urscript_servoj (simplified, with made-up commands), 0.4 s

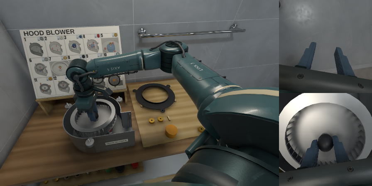R joints 89 33 -95 94 -92 84 8, 484 -127 904, 0 0 -100, -80 60 0, 31. L joints -11 31 -90 30 -67 16 -150, -144 376 396, -42 -10 -90, -75 59 29, 41. Torso joints 375. Base. Head -40 40. Camera 95 -54 1312, 59 -49 -64, -64 -77 0
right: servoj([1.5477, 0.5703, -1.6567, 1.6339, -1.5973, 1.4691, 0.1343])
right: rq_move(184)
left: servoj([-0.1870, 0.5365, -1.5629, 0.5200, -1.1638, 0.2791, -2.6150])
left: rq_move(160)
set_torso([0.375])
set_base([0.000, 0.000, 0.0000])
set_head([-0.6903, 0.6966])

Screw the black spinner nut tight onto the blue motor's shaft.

right: servoj([1.5489, 0.5737, -1.6602, 1.6297, -1.5841, 1.4602, 0.9897])
right: rq_move(209)
left: servoj([-0.1884, 0.5325, -1.5574, 0.5132, -1.1609, 0.2819, -2.6226])
set_base([0.000, 0.000, -0.0002])
